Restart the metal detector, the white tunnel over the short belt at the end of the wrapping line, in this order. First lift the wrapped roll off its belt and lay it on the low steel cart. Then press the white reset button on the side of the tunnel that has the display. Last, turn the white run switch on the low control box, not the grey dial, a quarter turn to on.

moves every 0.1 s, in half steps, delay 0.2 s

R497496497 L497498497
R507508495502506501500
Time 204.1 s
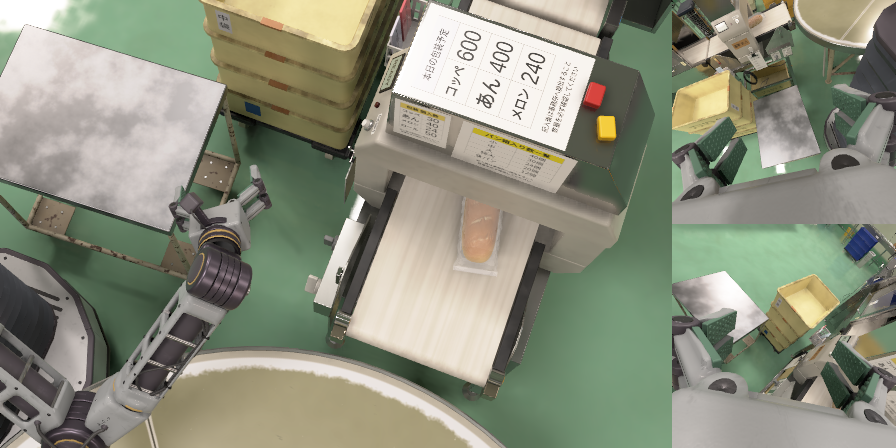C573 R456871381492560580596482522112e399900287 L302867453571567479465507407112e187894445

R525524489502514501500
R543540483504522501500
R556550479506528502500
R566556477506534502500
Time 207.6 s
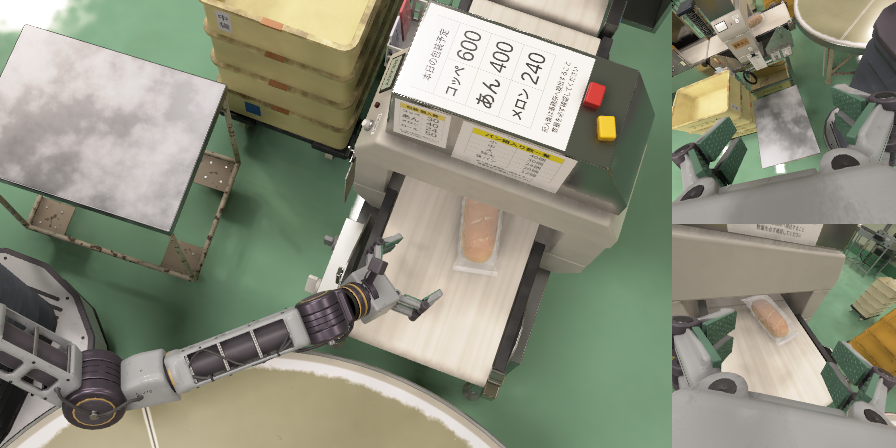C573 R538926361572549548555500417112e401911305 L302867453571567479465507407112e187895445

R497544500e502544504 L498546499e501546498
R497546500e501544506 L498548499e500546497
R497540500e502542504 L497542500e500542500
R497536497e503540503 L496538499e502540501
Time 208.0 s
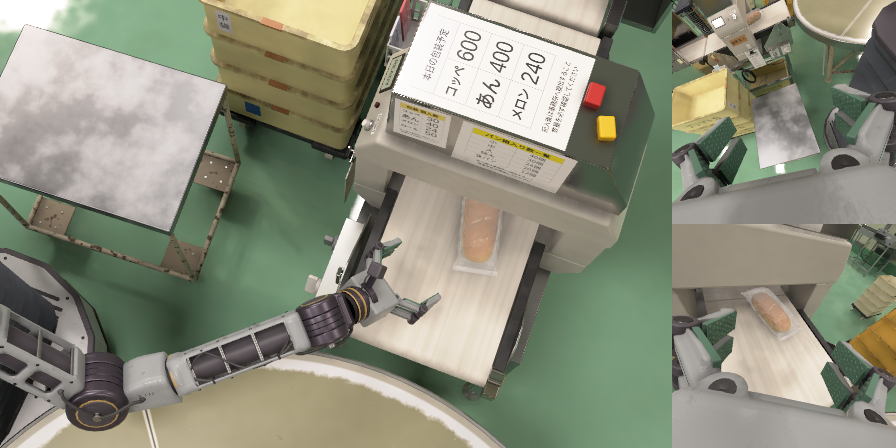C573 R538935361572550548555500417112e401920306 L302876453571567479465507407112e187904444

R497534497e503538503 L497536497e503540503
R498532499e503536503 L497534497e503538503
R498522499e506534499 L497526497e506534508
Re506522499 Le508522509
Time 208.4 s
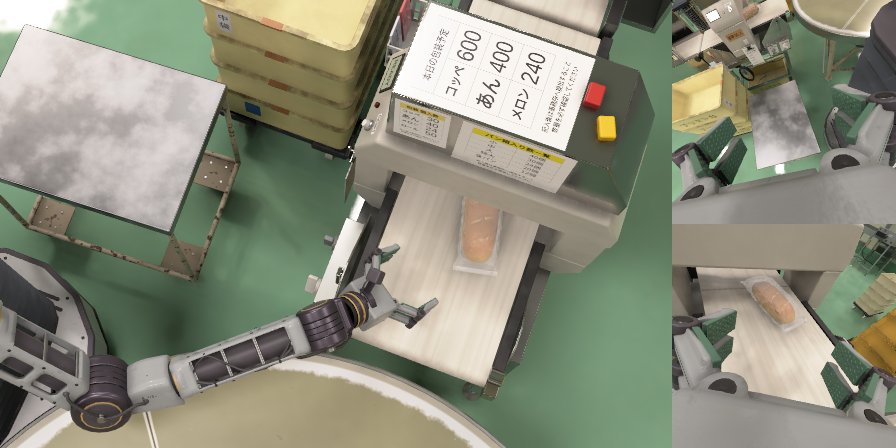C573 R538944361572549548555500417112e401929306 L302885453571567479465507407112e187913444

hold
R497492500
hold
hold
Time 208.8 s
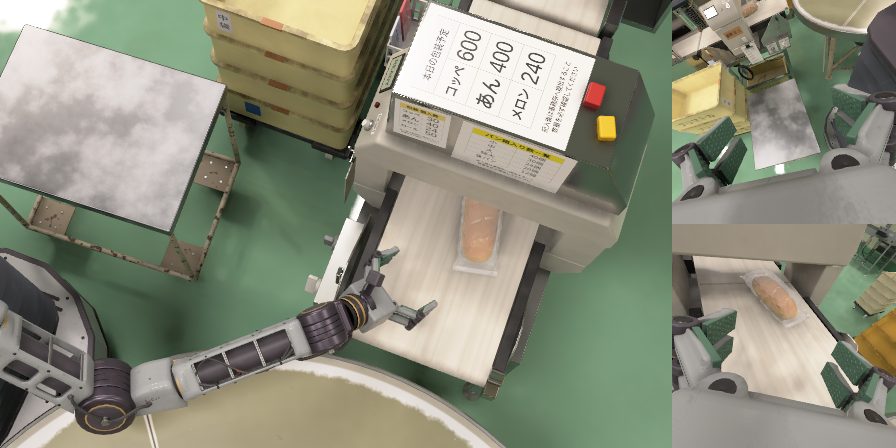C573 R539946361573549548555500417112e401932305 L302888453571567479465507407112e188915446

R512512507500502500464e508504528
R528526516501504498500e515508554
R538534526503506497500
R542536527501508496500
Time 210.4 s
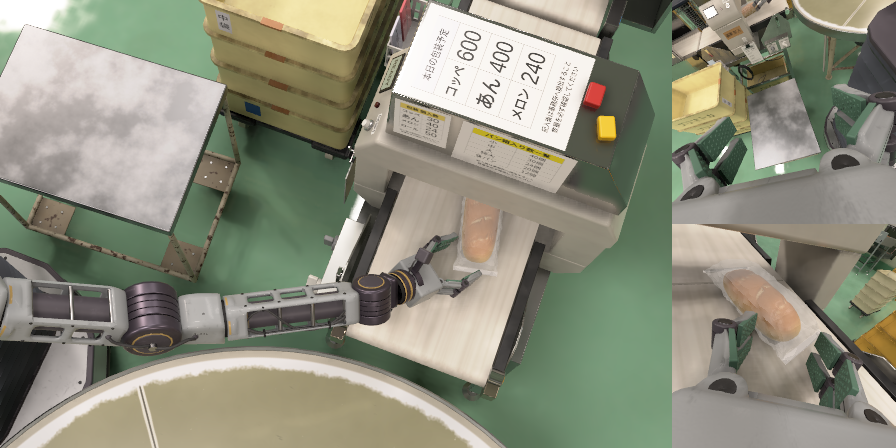C573 R563964376577547544550500413076e422914336 L302888453571567479465507407112e187915445

hold
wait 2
R494494501
hold
R494494498
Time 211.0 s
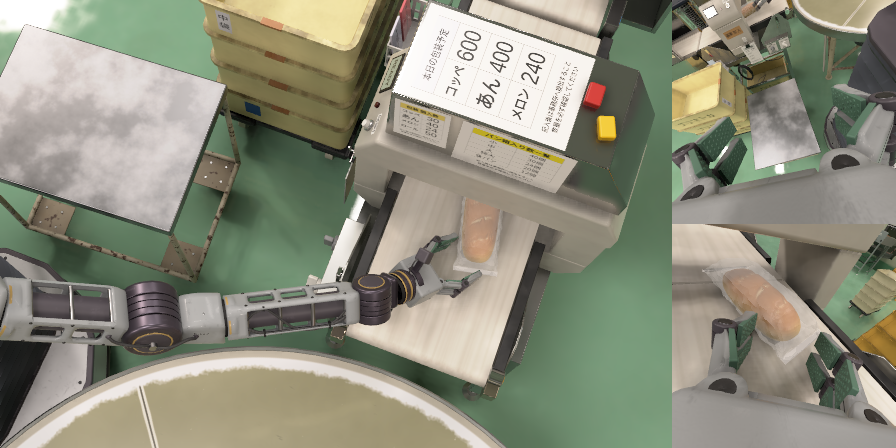C573 R563964376577547544550500413076e422914336 L302888453571567479465507407112e187915445

hold
hold
R496494499500500500460
R496494499500500500460
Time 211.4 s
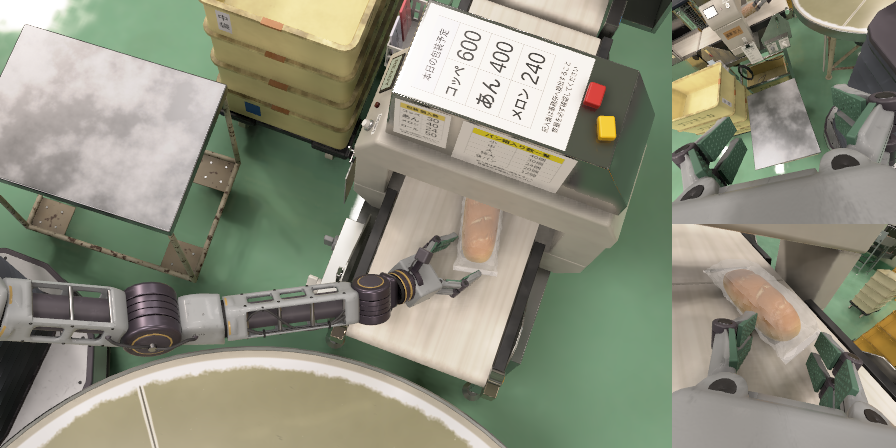C573 R563964376577547544550500413076e421915336 L302888453571567479465507407112e187915445

R496494499498500499460
R496496499498500499460
R496496499500500500460
R496494499500500500490
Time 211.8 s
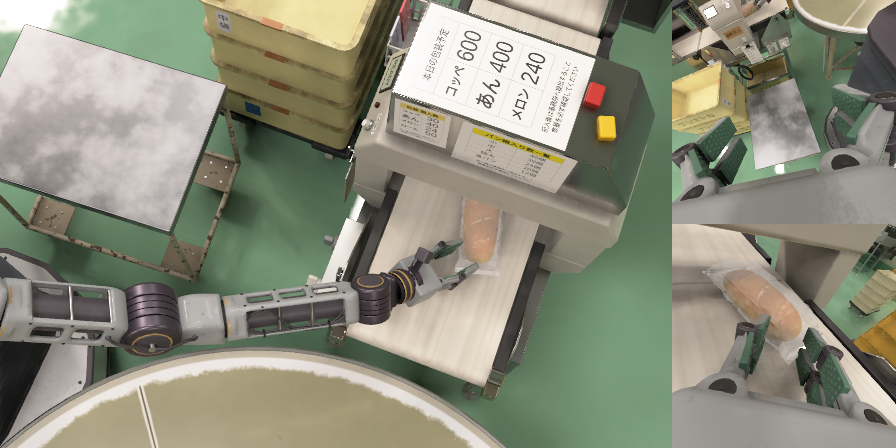C573 R563964376577547544550499413027e421915336 L302888453571567479465507407112e187915445

R497494497500500500493
R496496499500500500494
R496494499500500500491
R496496499500500500495
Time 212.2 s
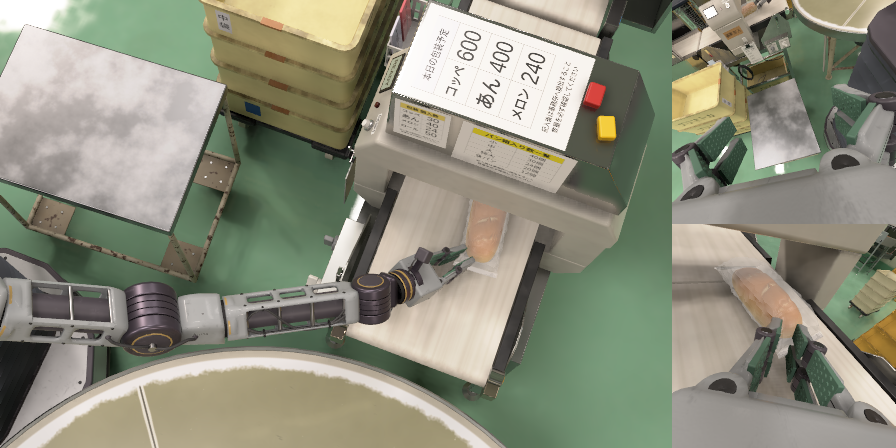C573 R563964376577547544550500413008e421915336 L302888453571567479465507407112e187915445

hold
hold
hold
hold
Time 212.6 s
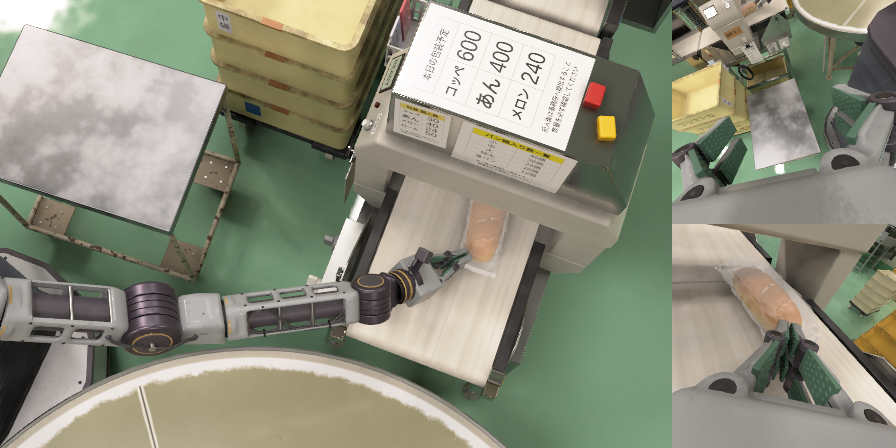C573 R563964376577547544550500413002e421915336 L302888453571567479465507407112e187915445

R490494497
R481492495500502500500
R470492493
R460490492501504498500e465548458
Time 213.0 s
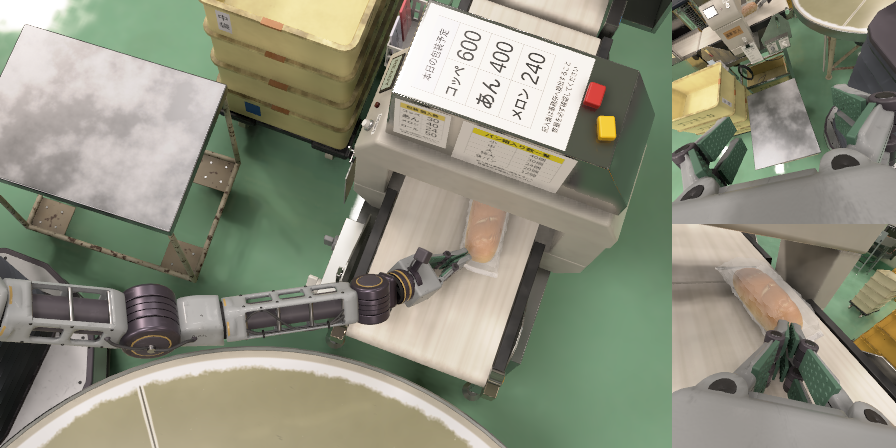C573 R562964375577547543549500413002e419918334 L302888453571567479465507407112e187915445

R451490493501506498500e456554463
R445492491500506500500e446562486
R439492488502508501500e433570512
R433492483501510498500e423572530
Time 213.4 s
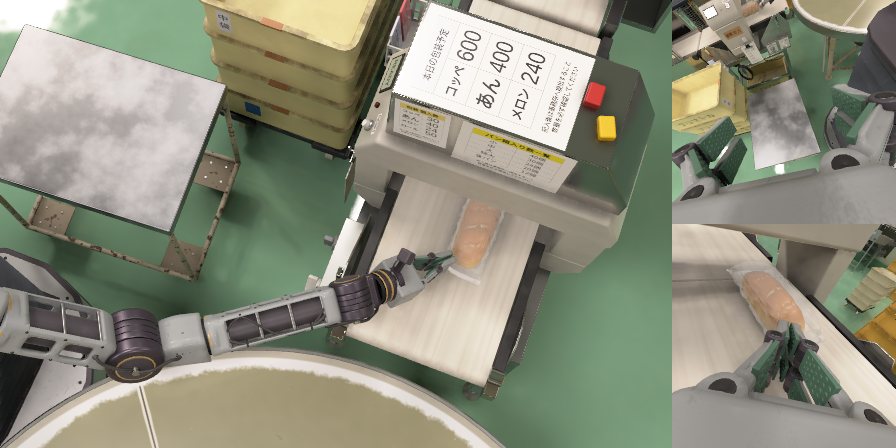C573 R552963374579547541546499411002e409930326 L302888453571567479465507407112e187915445

R429492482501512498500e417566546
R426494480500514500500e416558560
R430496481500514500500e421546569
R436496483500512500500e429534576
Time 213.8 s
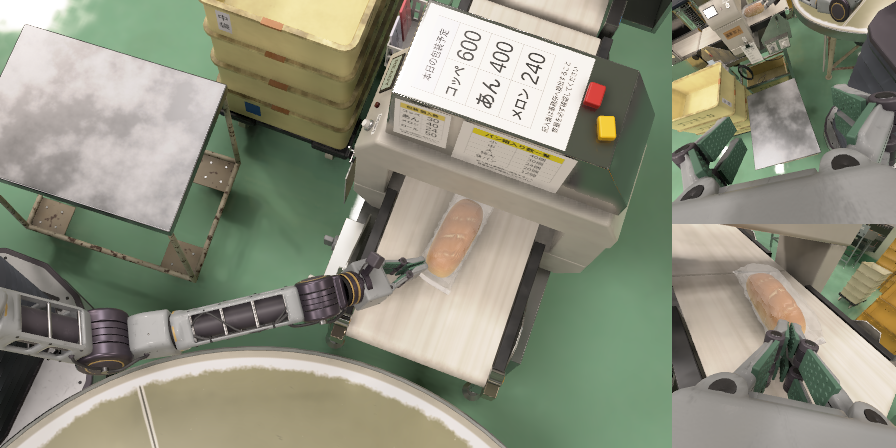C573 R535962370582546533537500407002e391945334 L302888453571567479465507407112e187915445

R443496487500510500500e437522575
R449498489500508500500e447512570
R458498491500508500500e456504562
R464496493500506500500e464500559
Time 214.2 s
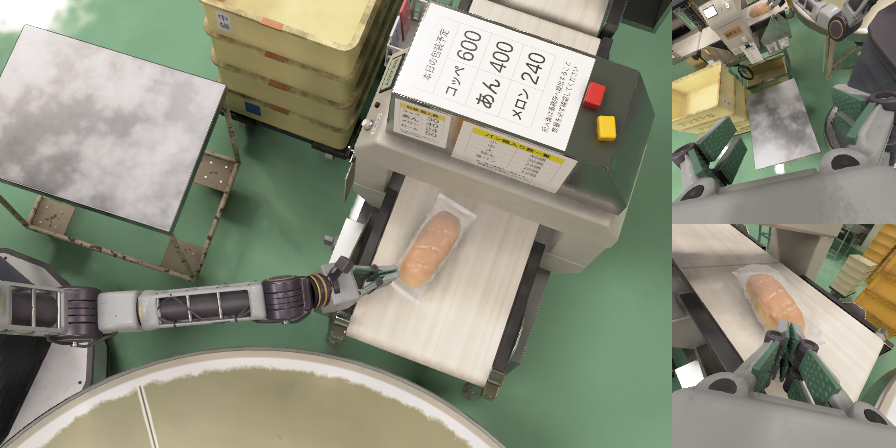C573 R523962367584546528531500405002e377951349 L302888453571567479465507407112e188915445

R475496495500504500500e477496546
hold
R497496500
hold
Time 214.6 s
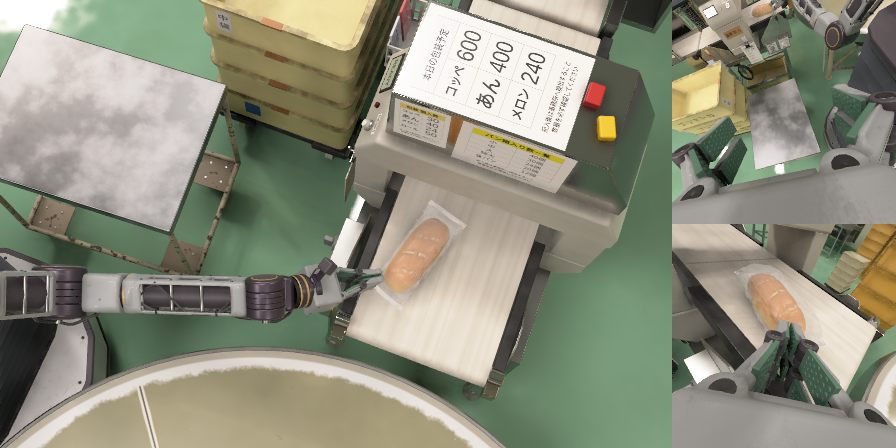C573 R519962366585546525529500404002e372951357 L302888453571567479465507407112e187915445

hold
hold
hold
R500496500
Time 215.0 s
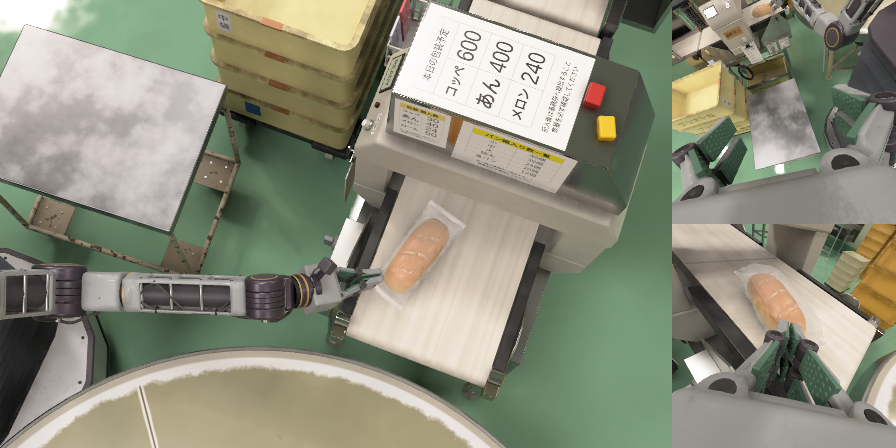C573 R519962366585546525529500404002e372951357 L302888453571567479465507407112e187915445

hold
hold
R498496499
hold
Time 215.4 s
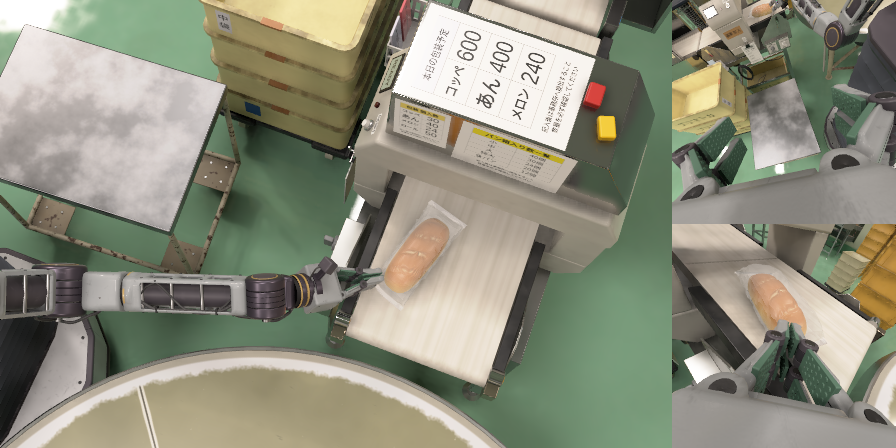C573 R519962366585546525529500404002e372951357 L302888453571567479465507407112e187915445

hold
R498496499
hold
hold
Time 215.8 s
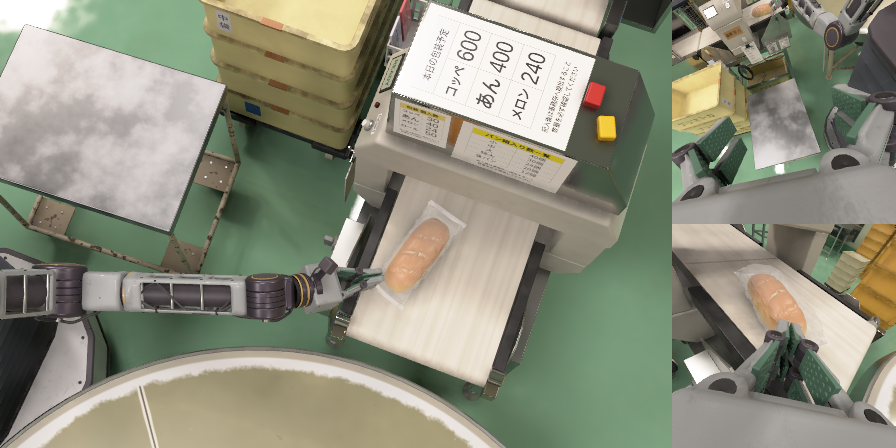C573 R520962366585546525529500404002e372951357 L302888453571567479465507407112e187915445

hold
hold
hold
hold
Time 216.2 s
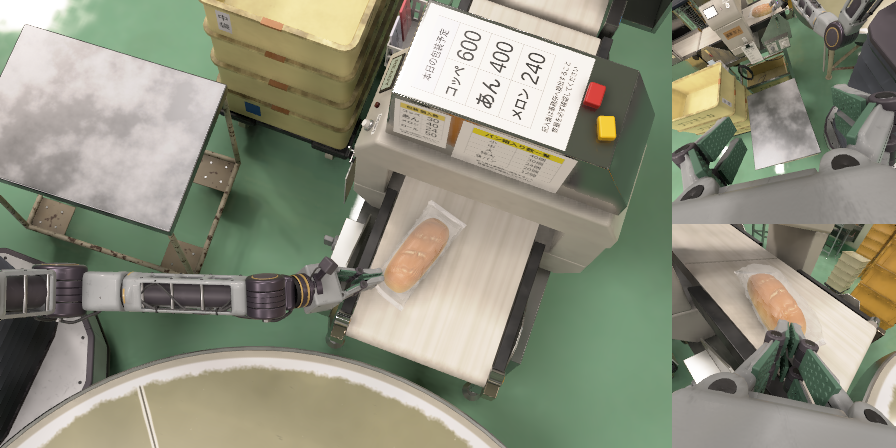C573 R520962366585546525529500404001e372951357 L302888453571567479465507407112e187915445

hold
hold
hold
hold
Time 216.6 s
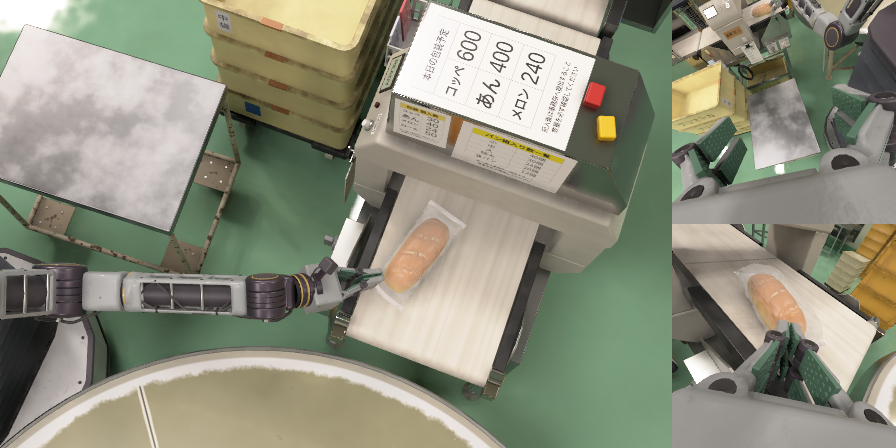C573 R520962366585546525529500404001e372951357 L302888453571567479465507407112e187915445

hold
hold
hold
hold
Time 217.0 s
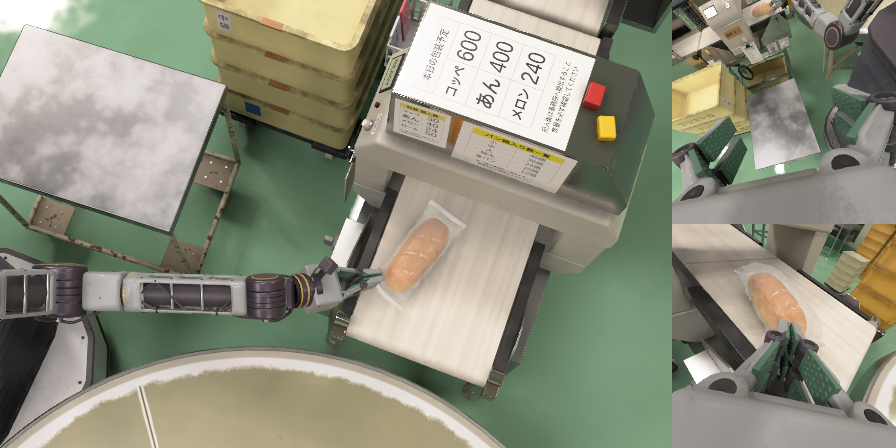C573 R520962366585546525529500404001e372951357 L302888453571567479465507407112e187915445

R498496499
hold
hold
hold
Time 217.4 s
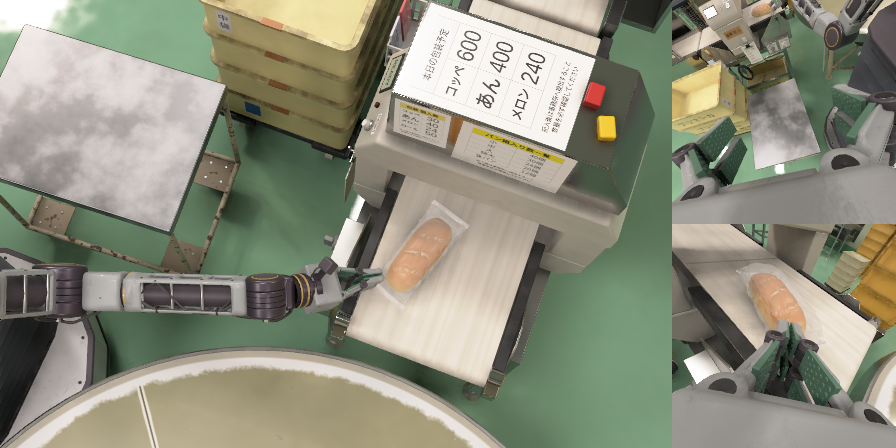C573 R520962366585546525529500404001e372951357 L302888453571567479465507407112e187915445

hold
hold
hold
hold
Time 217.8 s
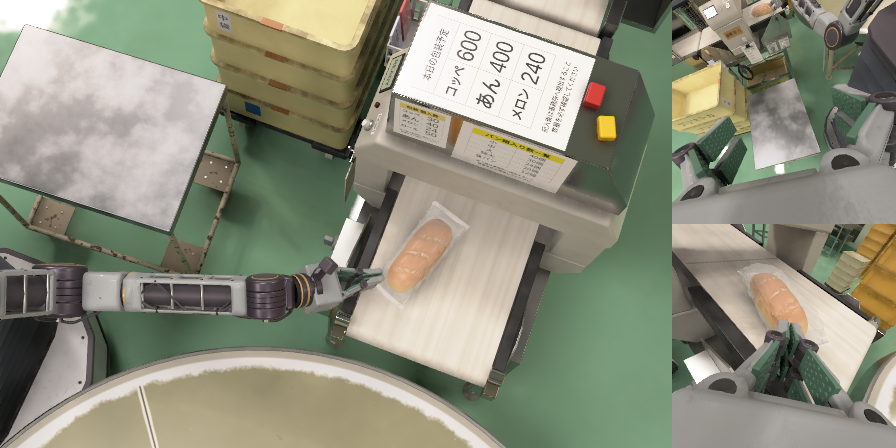C573 R520962366585546525529500404001e372951357 L302888453571567479465507407112e187915445

hold
hold
hold
hold
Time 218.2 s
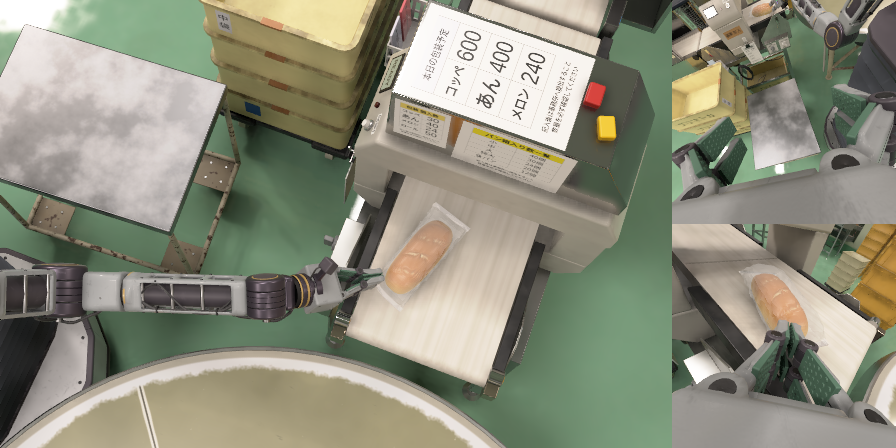C573 R520962366585546525529500404000e372951357 L302888453571567479465507407112e187915445

hold
hold
hold
hold
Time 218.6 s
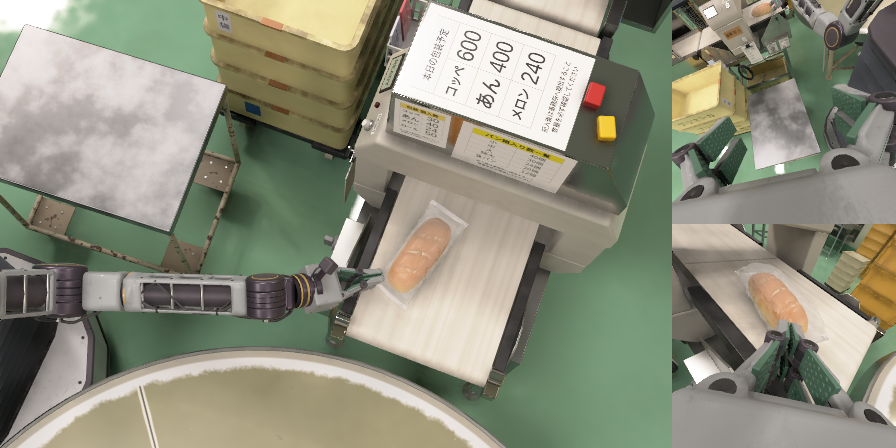C573 R520962366585546525529500404001e372951357 L302888453571567479465507407112e187915445

hold
hold
hold
hold
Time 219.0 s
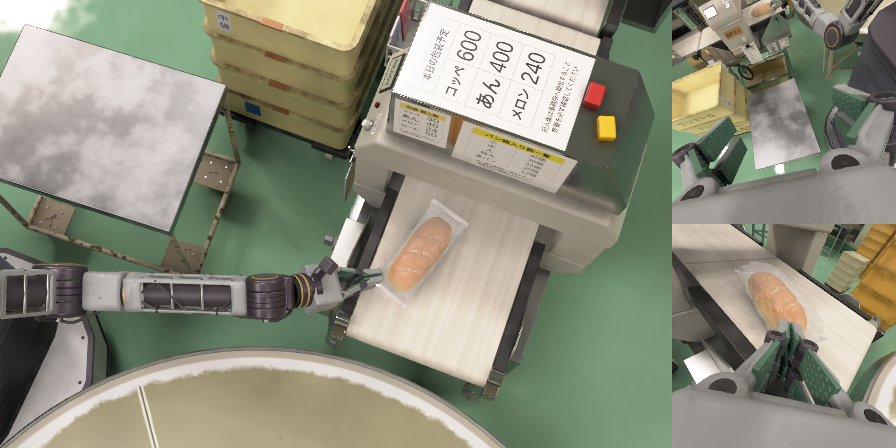C573 R520962366585546525529500404001e372951357 L302888453571567479465507407112e187915445

hold
hold
hold
hold
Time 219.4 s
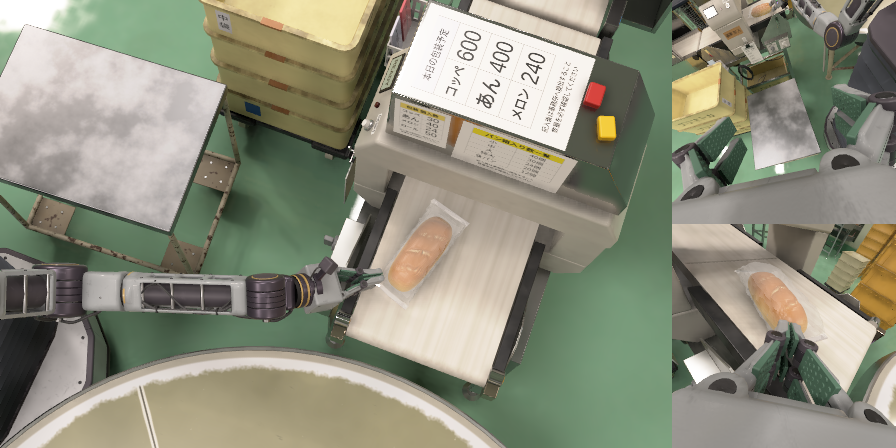C573 R520962366585546525529500404001e372951357 L302888453571567479465507407112e187915445

hold
hold
hold
hold
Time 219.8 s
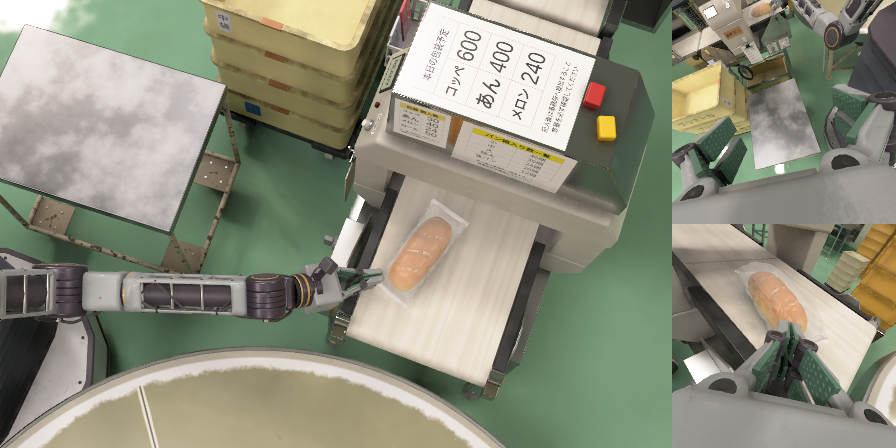C573 R520962366585546525529500404001e372951357 L302888453571567479465507407112e187915445

hold
hold
hold
hold
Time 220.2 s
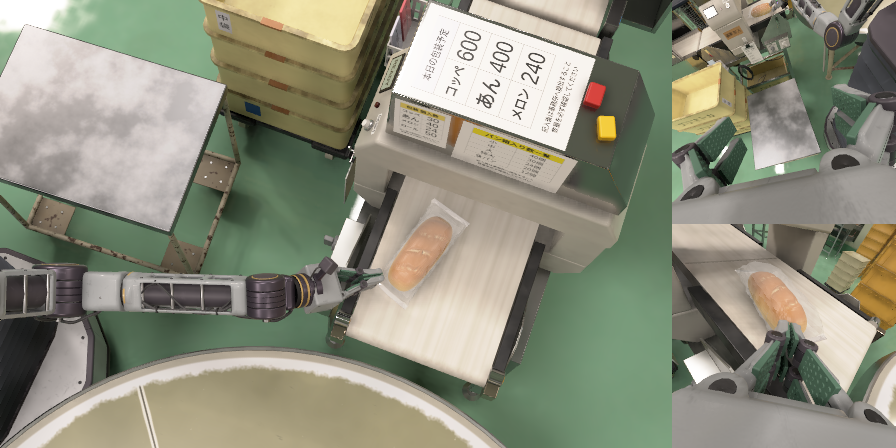C573 R520962366585546525529500404001e372951357 L302888453571567479465507407112e187915445

hold
hold
hold
hold
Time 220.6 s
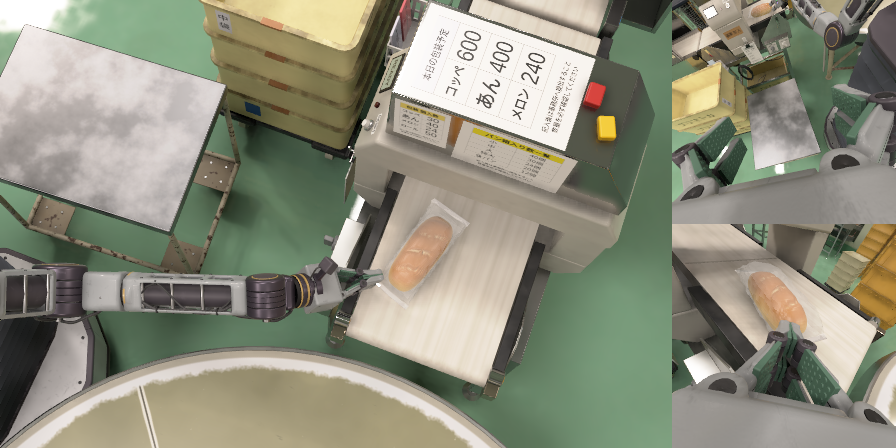C573 R520962366585546525529500404000e372951357 L302888453571567479465507407112e187915445

hold
hold
hold
hold
R498496499500500500540
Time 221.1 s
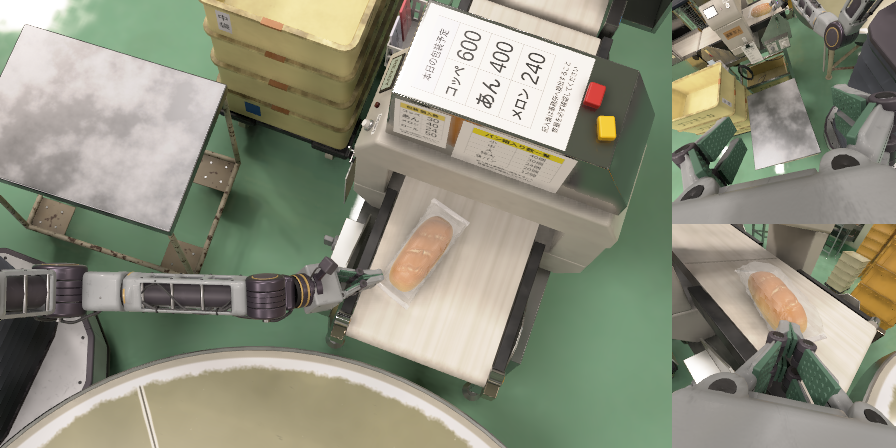C573 R520962366585546525529500404000e372951357 L302888453571567479465507407112e187915445

R498496499500500500540
R498496499500500500540
R498496499500500500540
R498496499500500500540
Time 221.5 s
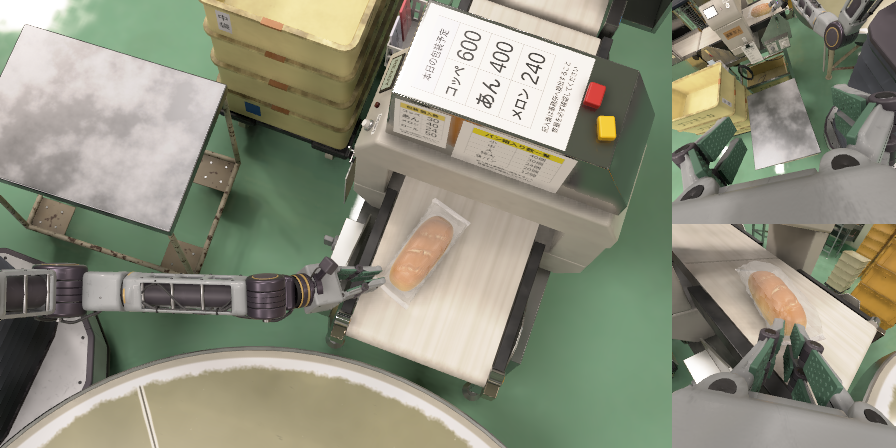C573 R520962366585547525529500404031e372951357 L302888453571567479465507407112e187915445

R498496499500500500530
hold
hold
hold
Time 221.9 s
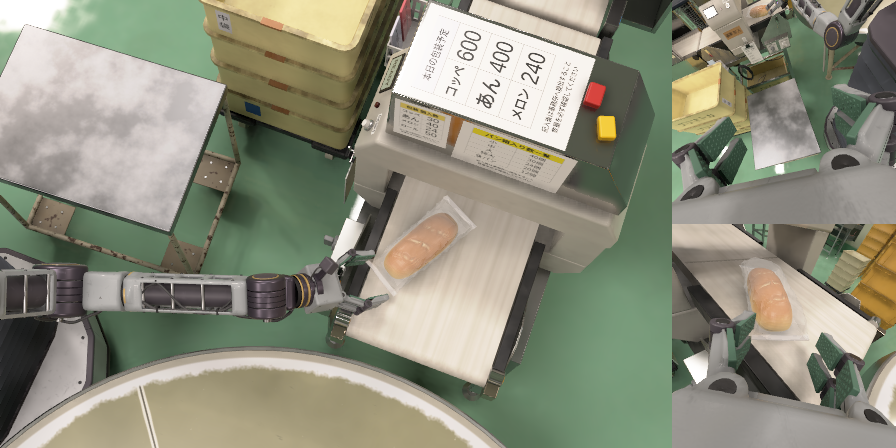C573 R520962366585547525529500404080e372951357 L302888453571567479465507407112e187915445

R487482497500498500500
R472464493497496503500
R465446489492492506500
R468432489487486513500
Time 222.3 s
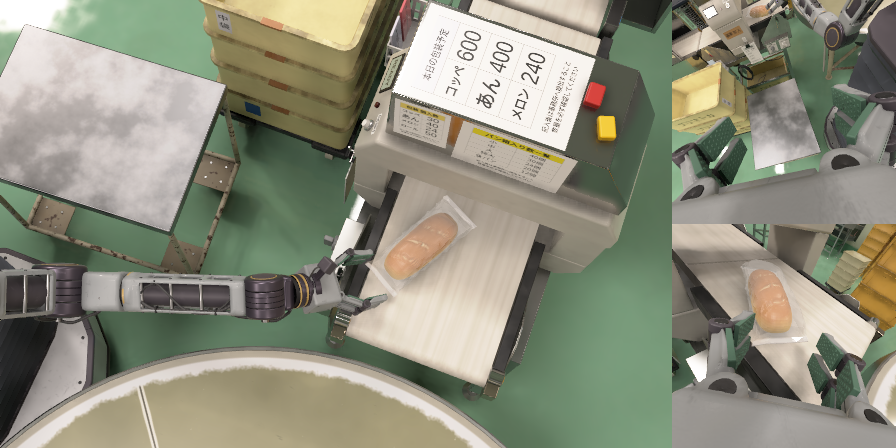C573 R517959365584548526530499405080e371951357 L302888453571567479465507407112e187915445

R481432495483482517500e545490478
R499442502480478520500
R513456506479476522500
R524464509479476522500
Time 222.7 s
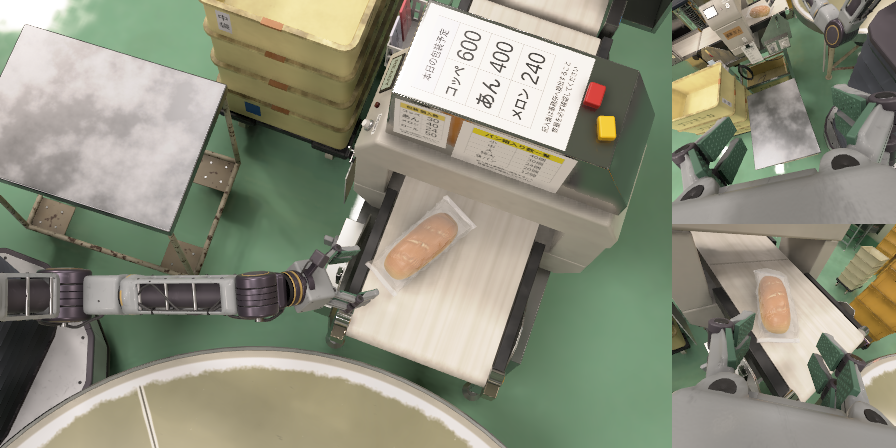C573 R513946365574560530542493410080e378949353 L301888453571567479465507407112e187915445

R531470510479476522500
R534472513479476522500
R534474513479476522500
R537476512479476522500
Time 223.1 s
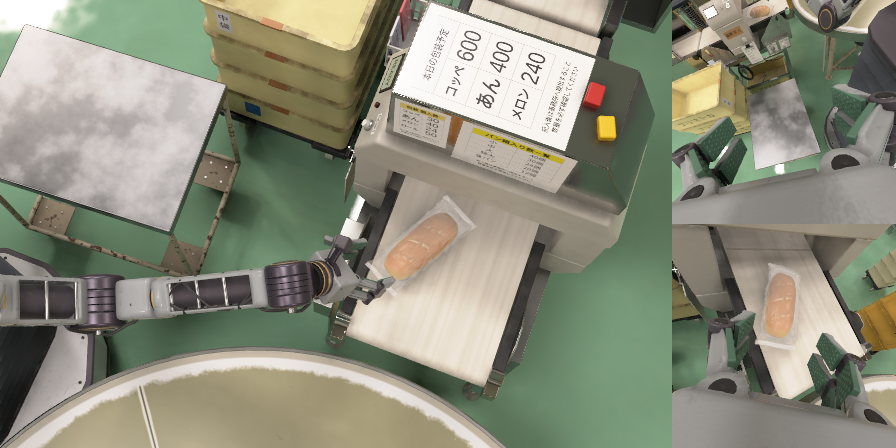C573 R520940367558576531559488420080e397940349 L302888453571567479465507407112e187915445

R537478512479478522500
R535480511480480520500
R529482509484482516500
R523484506490484512500
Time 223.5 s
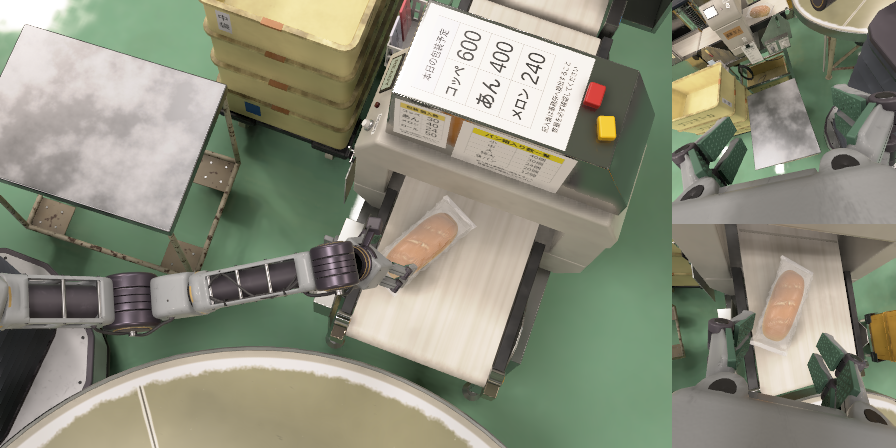C573 R530936370537589525575488435080e414924346 L302888453571567479465507407112e187915445

R515490504494490508500
R504492501
hold
hold
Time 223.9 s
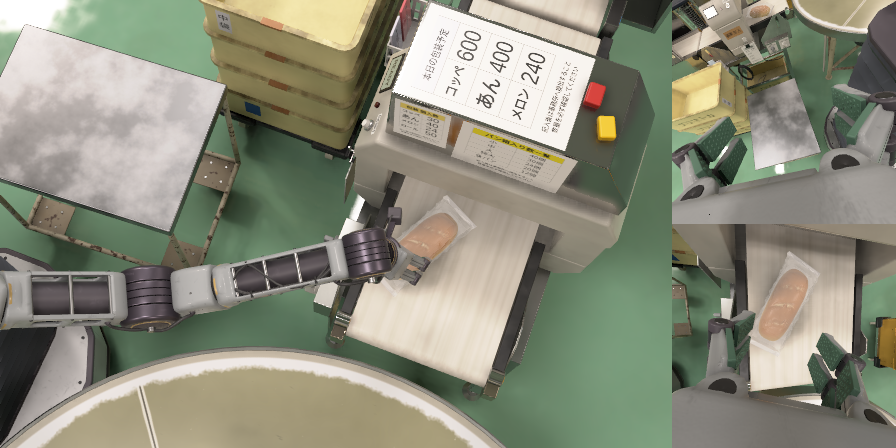C573 R533935371530592524579489440080e421914345 L302888453571567479465507407112e187915445

R497498500500500500500
hold
R500500503500502500532
R507518514501508498500
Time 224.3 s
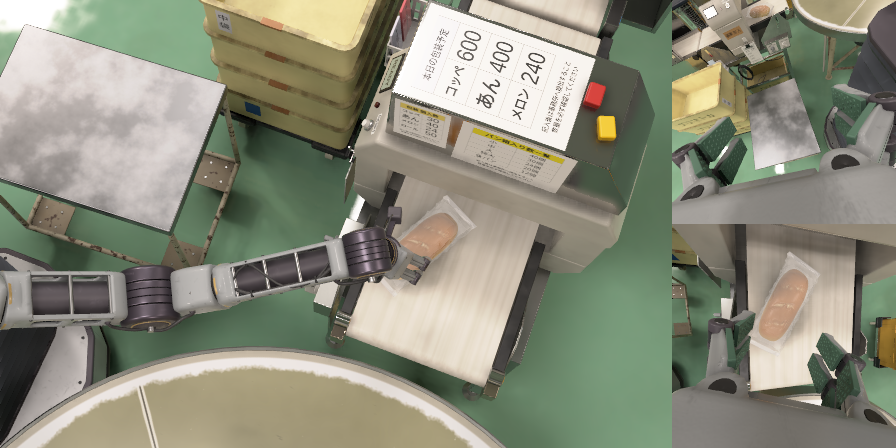C573 R533935371530592524579489440080e421914345 L302888453571567479465507407112e187915445

R514540524501514498500
R520558532501518498500
R523564535501518498500
R523564532503516500500
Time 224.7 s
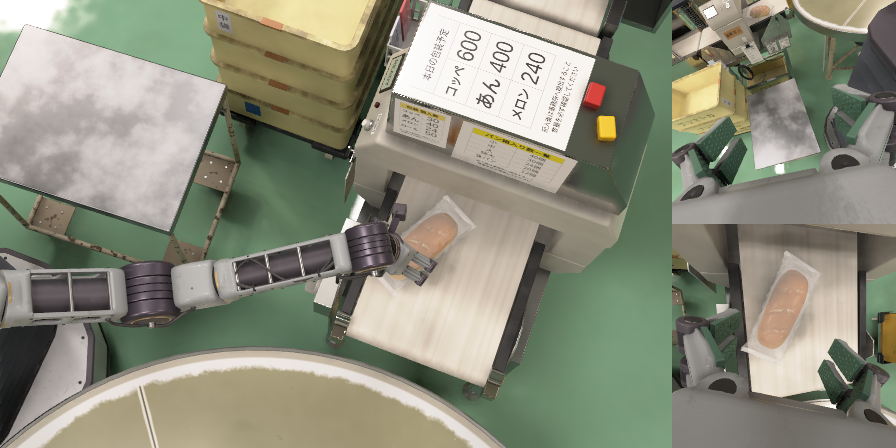C573 R537946377533592521573489432112e420914348 L302888453571567479465507407112e187915445

R522558526501514498500
R520550520501510498500
R516542516501506498500
R512532510
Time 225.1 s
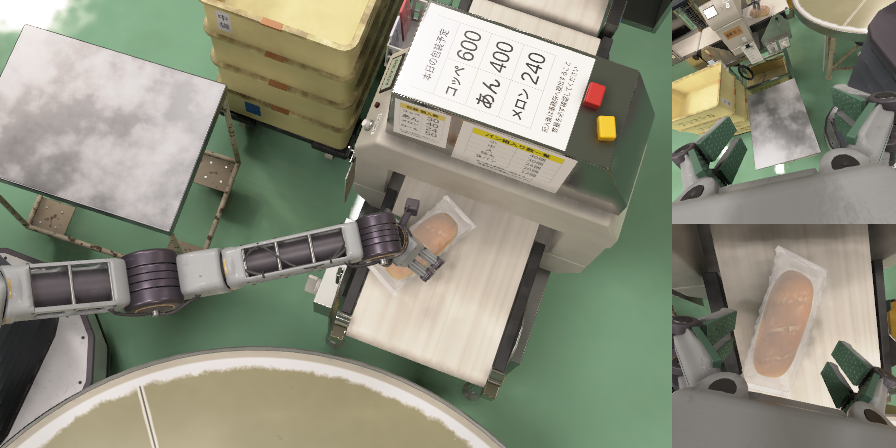C573 R541958382534592519567490426112e423908352 L302888453571567479465507407112e187915445

R506522505
R503508500
hold
hold
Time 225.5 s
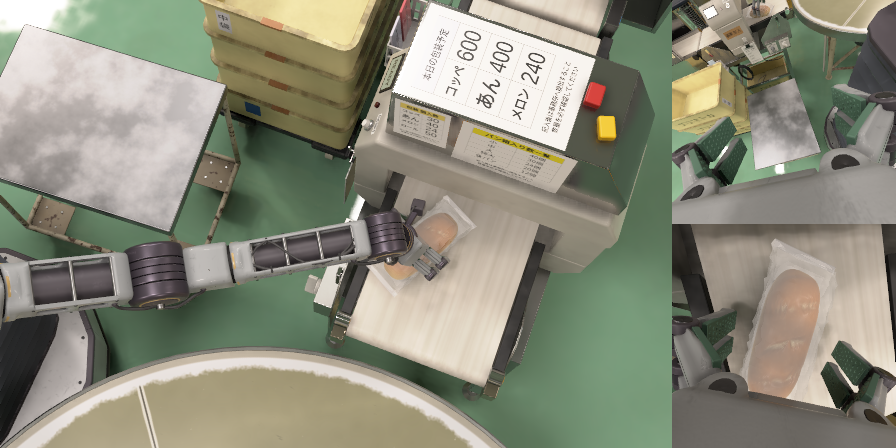C573 R544964384535592518566490425112e425903353 L302888453571567479465507407112e187915445

hold
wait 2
R494494498
hold
hold
